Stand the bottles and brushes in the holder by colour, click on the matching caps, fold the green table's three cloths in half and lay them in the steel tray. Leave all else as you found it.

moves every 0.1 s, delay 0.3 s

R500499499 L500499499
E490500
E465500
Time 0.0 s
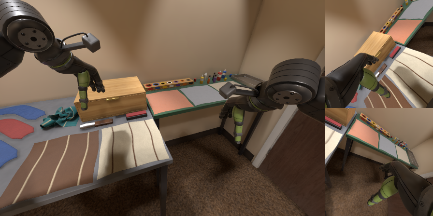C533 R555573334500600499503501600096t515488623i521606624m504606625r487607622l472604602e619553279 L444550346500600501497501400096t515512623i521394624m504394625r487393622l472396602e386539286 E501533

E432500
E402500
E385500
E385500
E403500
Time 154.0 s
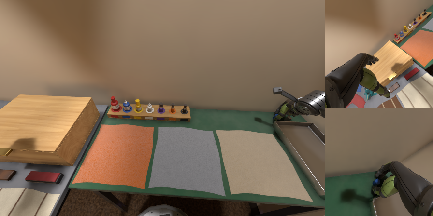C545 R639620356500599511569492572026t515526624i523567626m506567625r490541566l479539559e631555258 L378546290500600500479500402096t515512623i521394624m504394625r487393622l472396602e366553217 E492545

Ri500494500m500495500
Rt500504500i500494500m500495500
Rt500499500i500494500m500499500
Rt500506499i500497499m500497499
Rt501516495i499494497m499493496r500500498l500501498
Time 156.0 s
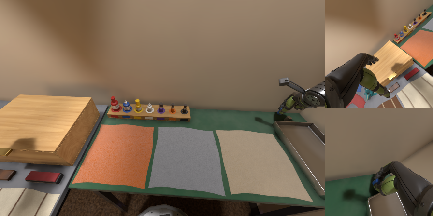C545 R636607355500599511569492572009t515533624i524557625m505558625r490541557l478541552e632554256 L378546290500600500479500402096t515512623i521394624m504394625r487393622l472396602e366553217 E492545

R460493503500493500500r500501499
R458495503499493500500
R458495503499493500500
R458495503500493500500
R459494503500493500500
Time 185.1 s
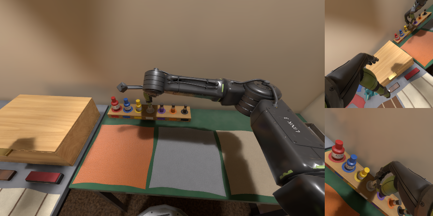C545 R484605363496600507487493599009t515533624i524556625m507558626r490543556l478542551e566562322 L378546290500600500479500402096t515512623i521394624m504394625r487393622l472396602e367553217 E492545

Rm499490495
hold
hold
R501500499
R501501500t502516495i498494498
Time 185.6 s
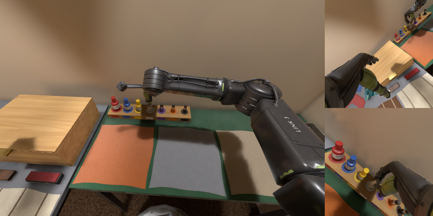C545 R484604363496600507487493599010t515532624i524556625m507558626r490543556l478542551e566561322 L378546290500600500479500402096t515512623i521394624m504394625r487393622l472396602e367553217 E492545

R501502500
R501502499
hold
hold
hold
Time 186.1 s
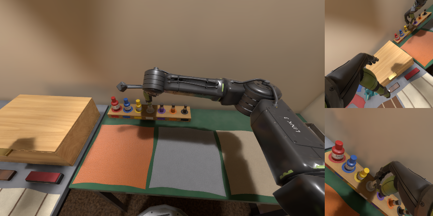C545 R484605363496600507487493599010t515532624i524556625m507558626r490543556l478542551e566562322 L378546290500600500479500402096t515512623i521394624m504394625r487393622l472396602e367553217 E492545

Rt501509498i499497499m499495498
Rt500501500i500499500m500499500
Rt500498500i500502500m500502500
Rt500496500i500504500m501504500
Rt500490500i500514500m500513500r500499502l500499501
Rt500490500i500514500m500512499r500500504l500500503
Rt500496500i500509500m499507499r500499505l500499503
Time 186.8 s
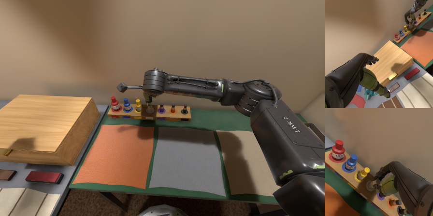C545 R484605363496600507487493599013t515530624i524557625m507560626r490543556l478542551e566562322 L378546290500600500479500402096t515512623i521394624m504394625r487393622l472396602e367553217 E492545

Rr500497505l501498506
Rr500497504
Rr500498503l500500503
Rr500500502l500500502
Rr500500502
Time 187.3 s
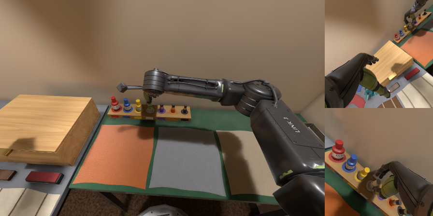C545 R484605363496600507487493599033t515523624i524571625m506571625r490541562l478540556e566562322 L378546290500600500479500402096t515512623i521394624m504394625r487393622l472396602e367553217 E492545

hold
R501494499t500488500i500512500m500512500
R501485499t500486500i500514500m500513500r500501501e499490501
R504478495m500511500e501485501
R508475488
R513477481
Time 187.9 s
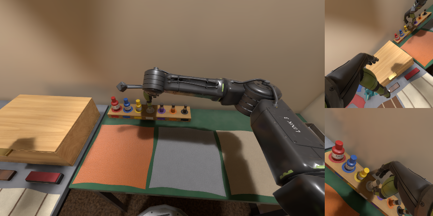C545 R484604363496600507487493599044t515518624i524577626m506577625r490540565l478539559e566562322 L378546290500600500479500402096t515512623i521394624m504394625r487393622l472396602e367553217 E492545

R517479475500499500500
R522486474499497499500
R527492476498494499500
R531495477498493499500
R531496478498492498500
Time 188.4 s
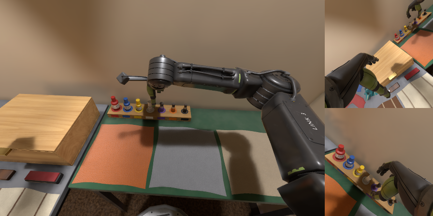C545 R490591354496600507485492599060t515509624i524584625m506584625r490540566l478539559e572554321 L379545290500600500479500402096t515512623i521394624m504394625r487393622l472396602e367552217 E492545

R531496478497491498500e533496485
R531496478497492498500e534496483
R529496479498493498500e531498483
R526497481498493498500e528498482
R521496485498494499500
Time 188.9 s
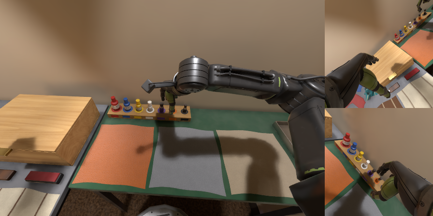C545 R506589342498600503471496596060t515509624i524584625m506584625r490540566l478539559e590554315 L378546290500600500479500402096t515512623i521394624m504394625r487393622l472396602e367553217 E492545

R515498489498496499500
R509498494499498500500
hold
hold
R501499500
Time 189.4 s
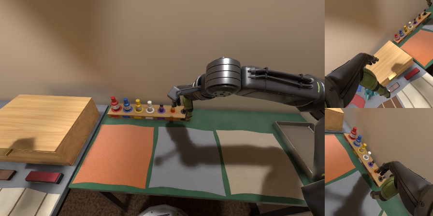C545 R518588334500600500461500592060t515509624i524584625m506584625r490540566l478539559e603553306 L378546290500600500479500402096t515512623i521394624m504394625r487393622l472396602e366553217 E492545

hold
R501497500e500497500 L502496500e500497499
R501491500e500491500 L502490500e500491499
R501483500e500484500 L501482500e500484500
R501477500e500479500 L501476499e500479502
R501474499e499477500 L501474499e500478503
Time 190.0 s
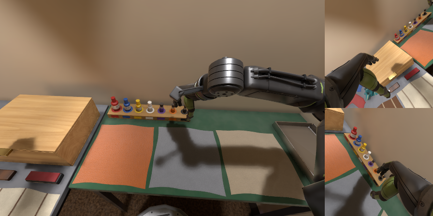C545 R518588334500600500461500592060t515509624i524584625m506584625r490540566l478539559e604553305 L378546290500600500479500402096t515512623i521394624m504394625r487393622l472396602e367553217 E492545

R501476499e500479500 L501476500e500479502
R501481500e500482500 L502481500e500481499
R502489500e501485500 L502488500e501485495
hold
R501499499
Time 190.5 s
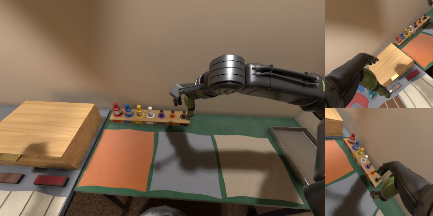C545 R518586333500600500461500592060t515509624i524584625m506584625r490540566l478539559e604552305 L378544289500600500479500402096t515512623i521394624m504394625r487393622l472396602e366552218 E492545

hold
hold
hold
B497499497
B487495488
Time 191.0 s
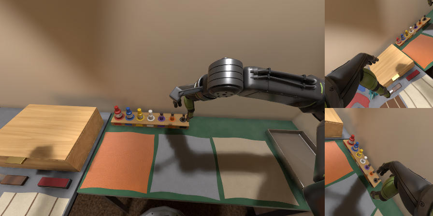C545 R518588333500600500461500592060t515509624i524584625m506584625r490540566l478539559e604553305 L378546290500600500479500402096t515512623i521394624m504394625r487393622l472396602e367553217 E492545

B473490475
B460486464
B452483457
B449482454
L500499500 B452484457
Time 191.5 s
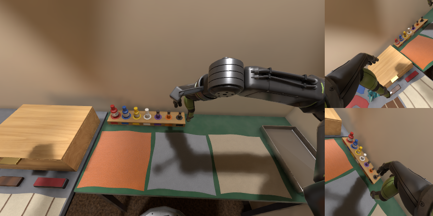C546 R519588332500600499461501592060t515509624i524584625m506584625r490540566l478539559e606553302 L379547289501600499479500402096t515512623i521394624m504394625r487393622l472396602e368553214 E492545

B461487464
B474491475
B488496489
hold
hold
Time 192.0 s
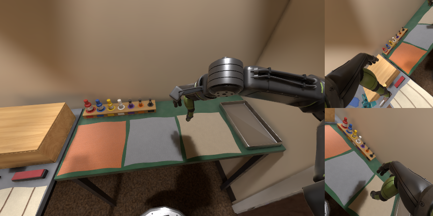C545 R518587334499600501461499592060t515509624i524584625m506584625r490540566l478539559e603553307 L378545290500600501479501402096t515512623i521394624m504394625r487393622l472396602e365553218 E492545

R500500501
hold
hold
hold
hold
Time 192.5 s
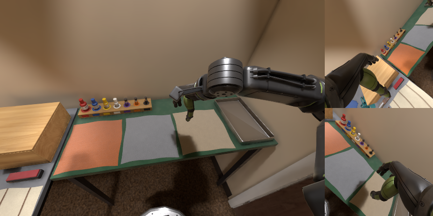C545 R518588333500600500461500592060t515509624i524584625m506584625r490540566l478539559e605553304 L378546290500600500479500402096t515512623i521394624m504394625r487393622l472396602e367553216 E492545

hold
hold
hold
Lr500501500
Li501500500m501500500r500518501l500505503
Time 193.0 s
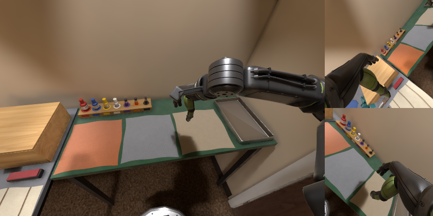C545 R518588334500600500461500592060t515509624i524584625m506584625r490540566l478539559e604553305 L378546290500600500479500402096t515512623i521394624m504394625r487393622l472396602e367553217 E492545

Li502500500r500547490l503533506
Li502500500m502500500r502563461l507560489
Lr503545450l507558460
Lr502519457l502530455
Lr501502480l501506469
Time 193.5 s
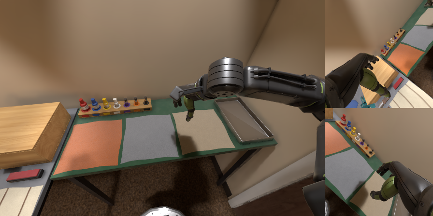C545 R518588334500600500461500592060t515509624i524584625m506584625r490540566l478539559e604553305 L378546290500600500479500402096t515512623i522395624m505394625r487428618l474417609e367553217 E492545

Ll500498490
Lr500500497l501499496 E501501
Ll501500498 E511510
Lr500500499 E527524
E535531
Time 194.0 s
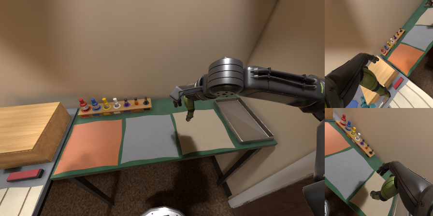C545 R518588334500600500461500592060t515509624i524584625m506584625r490540566l478539559e604553305 L378546290500600500479500402096t515512623i523394624m506394625r490460567l478461562e367553217 E492545

E528524
hold
hold
hold
hold
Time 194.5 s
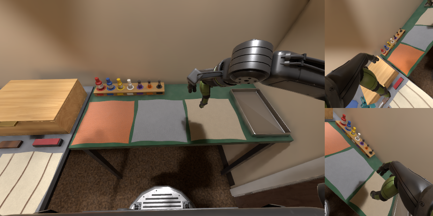C552 R531586332500600500473500596060t515509624i524584625m506584625r490540566l478539559e613551292 L387544306500600500467500406096t515512623i523394624m506394625r490460566l479461560e366551235 E499551

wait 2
R500502500 L508504502t500495501i501508501m500506500
R500505502 L515510505t500488501i501515501m500512500
R499509503 L522516508t500488501i500514501m500512500
R498511503 L527520509t500487500i500511500m500512500
R498511504 L528521510500499500500t500489500i500504500m500511500
